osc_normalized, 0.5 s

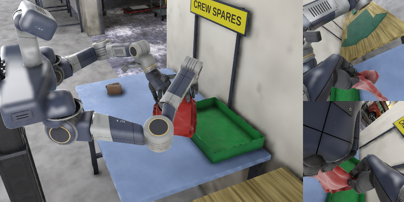R 612 -77 1084, 17 -1 -98, 29 95 4, 0, tips 17 32 124, 23 46 124, 4 47 126, -12 47 122, -28 49 109. L 481 -73 1092, 10 -1 -99, -25 97 -3, 0, tips 16 -36 125, 21 -51 126, 4 -49 127, -13 -48 122, -28 -49 109. Base. Camera 42 -1022 1724, 33 79 -51, 91 -40 -2

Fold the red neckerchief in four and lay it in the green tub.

[-0.002, 0.009, -0.002, 0.000, 0.000, 0.000, 1.00, 0.000, 0.000, 0.000, 0.000, 0.000, 0.000, 0.000, 0.000, 0.000, 0.000, 0.000, 0.000, 0.000, 0.000, 0.000, 0.000, 0.000, 0.000, 0.000, 0.000, 0.000, 1.00, 0.000, 0.000, 0.000, 0.000, 0.000, 0.000, 0.000, 0.000, 0.000, 0.000, 0.000, 0.000, 0.000, 0.000, 0.000, 0.000, 0.000, 0.000]
